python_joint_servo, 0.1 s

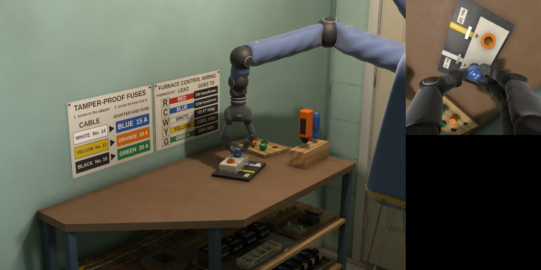R joints 103 12 -102 94 -80 12 131, 756 80 84, 0 0 -100, 77 64 0, 20, tips 0 -22 177, 15 21 178, -15 19 178. Torso joints 637. Camera -669 1781 808, 66 -69 -29, -73 -69 -1
arm.servo_j([1.797, 0.216, -1.783, 1.633, -1.399, 0.207, 2.294])
arm.gripper.move(0.020)
arm.move_thumb(0.000, -0.022, 0.177)
arm.move_index(0.015, 0.021, 0.178)
arm.move_middle(-0.015, 0.019, 0.178)
torso.move(0.637)

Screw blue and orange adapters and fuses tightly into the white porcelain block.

arm.servo_j([1.796, 0.215, -1.780, 1.634, -1.400, 0.208, 2.663])
arm.gripper.move(0.005)
arm.move_thumb(0.000, -0.011, 0.173)
arm.move_index(0.015, 0.013, 0.175)
arm.move_middle(-0.015, 0.013, 0.176)
